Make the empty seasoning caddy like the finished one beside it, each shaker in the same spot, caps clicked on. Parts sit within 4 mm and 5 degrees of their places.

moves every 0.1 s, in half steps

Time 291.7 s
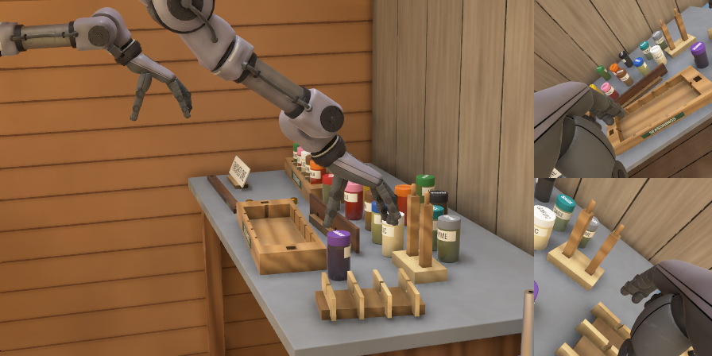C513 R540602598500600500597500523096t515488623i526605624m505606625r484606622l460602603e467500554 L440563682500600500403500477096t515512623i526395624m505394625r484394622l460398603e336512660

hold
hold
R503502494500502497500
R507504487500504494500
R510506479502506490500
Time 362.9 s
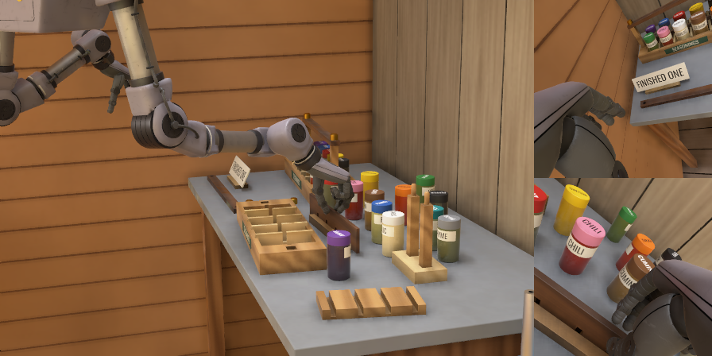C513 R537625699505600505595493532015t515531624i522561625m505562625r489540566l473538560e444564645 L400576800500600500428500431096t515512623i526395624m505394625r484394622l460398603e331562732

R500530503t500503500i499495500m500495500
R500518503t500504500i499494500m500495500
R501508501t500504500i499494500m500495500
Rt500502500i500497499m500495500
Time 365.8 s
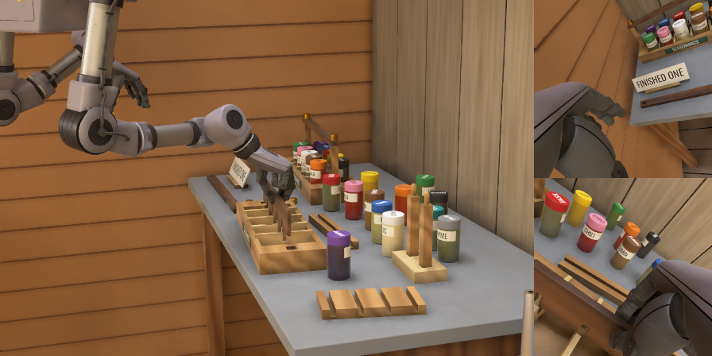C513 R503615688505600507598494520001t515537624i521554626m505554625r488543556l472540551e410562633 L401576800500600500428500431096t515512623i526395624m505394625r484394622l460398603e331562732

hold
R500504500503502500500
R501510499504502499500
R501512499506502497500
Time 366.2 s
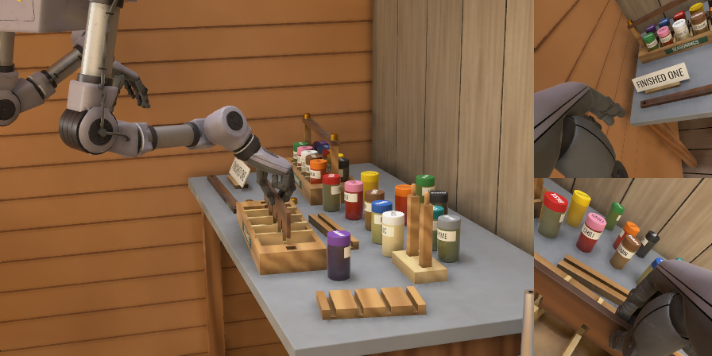C513 R503616688505600508598493520001t515537624i521554626m505554625r488543556l472540551e410562633 L401576800500600500428500431096t515512623i526395624m505394625r484394622l460398603e331562732

R501512499
R500508500
hold
hold
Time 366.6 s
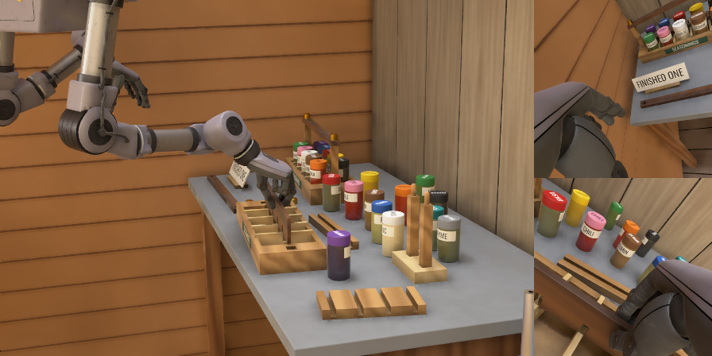C513 R503618688506599510598492519001t515537624i521554626m505554625r488543556l472540551e410562632 L401576800500600500428500431096t515512623i526395624m505394625r484394622l460398603e331562732

R500500500
hold
R500502500
R500504500500498500500
R500504500
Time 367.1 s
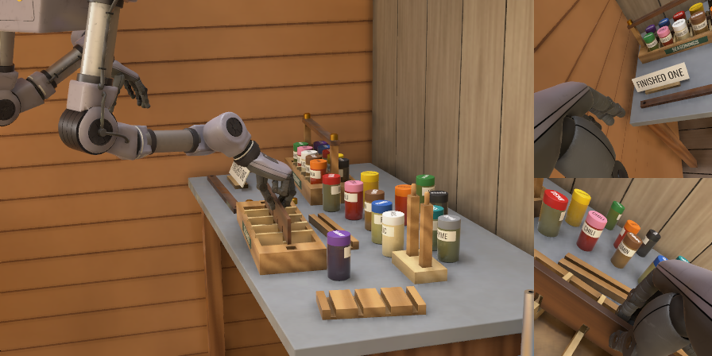C513 R503619688506599510598492520001t515537624i521554626m505554625r488543556l472540551e410562632 L401576800500600500428500431096t515512623i526395624m505394625r484394622l460398603e331562732

R500502500500502500500
R500502500
R501502501
R501504501
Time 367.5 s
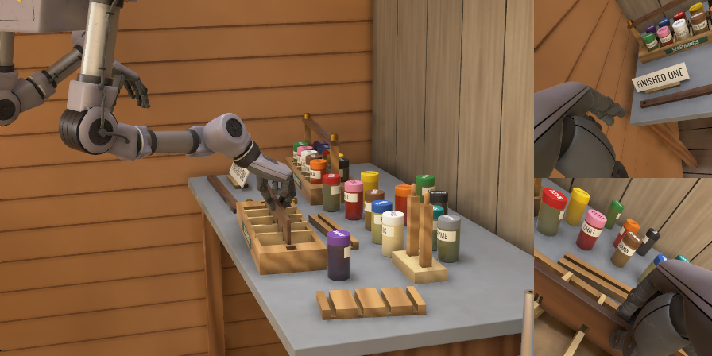C513 R503620688506599510598492518001t515537624i521554626m505554625r488543556l472540551e410562632 L401576800500600500428500431096t515512623i526395624m505394625r484394622l460398603e331562732

hold
R500504500
R499502499
R499504499499498499500
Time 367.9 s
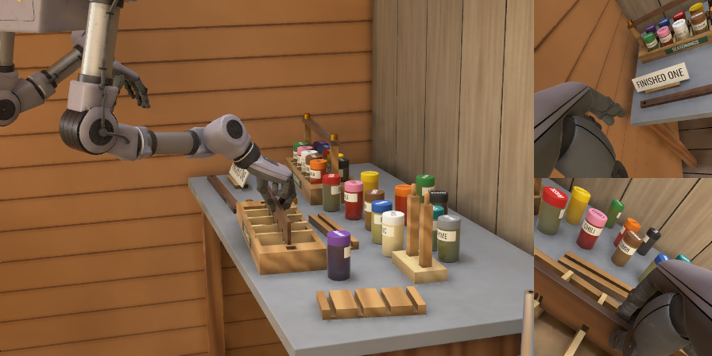C513 R503620688506599510598492519001t515537624i521554626m505554625r488543556l472540551e410562632 L401576800500600500428500431096t515512623i526395624m505394625r484394622l460398603e331562732

R499506501497498500500t506533483
R500508503
R501510501
R500512500
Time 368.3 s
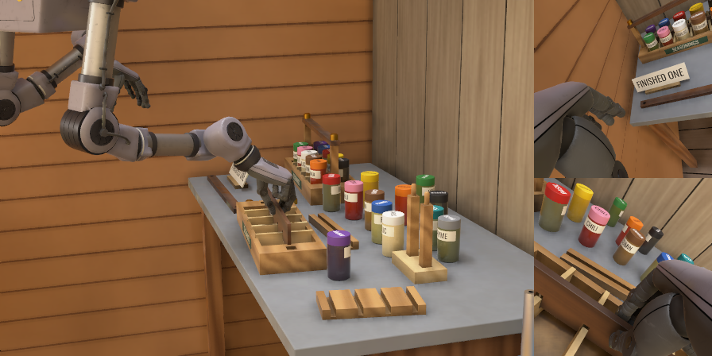C513 R503622688506599508598492520002t515537624i521554626m505554625r488543556l472540551e411562633 L401576800500600500428500431096t515512623i526395624m505394625r484394622l460398603e331562732

R499512499
R500510500
R500510500
R500512500
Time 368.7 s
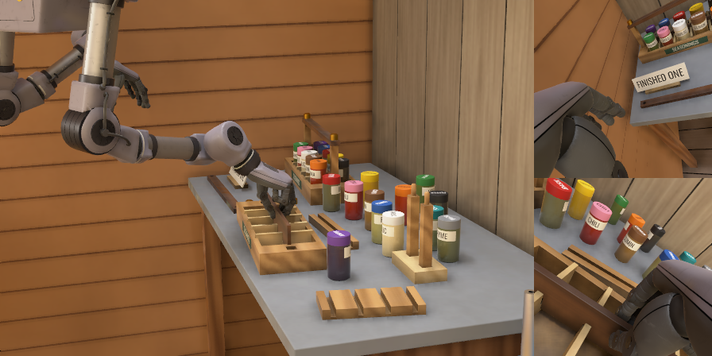C513 R503625688506599509598492519002t515537624i521554626m505554625r488543556l472540551e411562633 L401576800500600500428500431096t515512623i526395624m505394625r484394622l460398603e331562732

R500512500
R500512497
R501510499
R500510500
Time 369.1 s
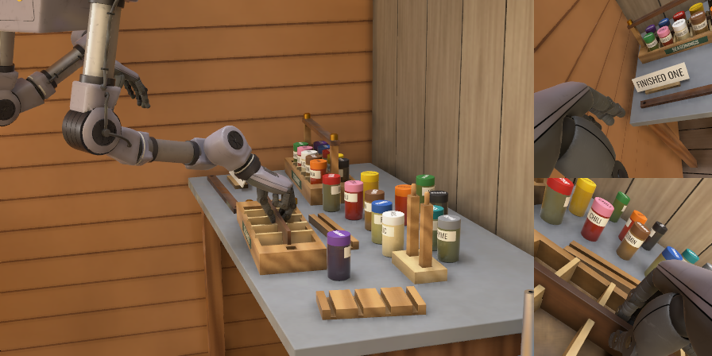C513 R503627688506599508598492520002t515537624i521554626m505554625r488543556l472540551e412562633 L401576800500600500428500431096t515512623i526395624m505394625r484394622l460398603e331562732

R500510500
R500510500
hold
hold
R500500500
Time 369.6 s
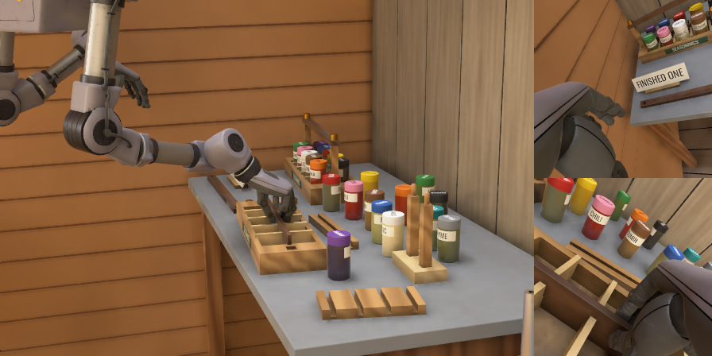C513 R503628688506599509598492519001t515537624i521554626m505554625r488543556l472540551e412562633 L401576800500600500428500431096t515512623i526395624m505394625r484394622l460398603e331562732

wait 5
Rt503518494i499489496m500492496
Rt499500500i500499500m500499500
Rt500499500i500501500m500501500
hold
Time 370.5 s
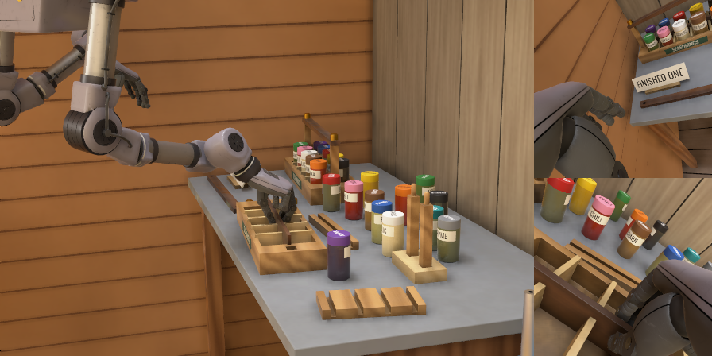C513 R503628688506599509598492520005t515535624i521555626m505554625r488543556l472540551e412562633 L401576800500600500428500431096t515512623i526395624m505394625r484394622l460398603e331562732

Rt500501499i500501499m500501499
Rt500500499i500501500m500501500
Rt500496500i500505500m500505500
Rt500492500i501510499m500509500r500498505l500499504
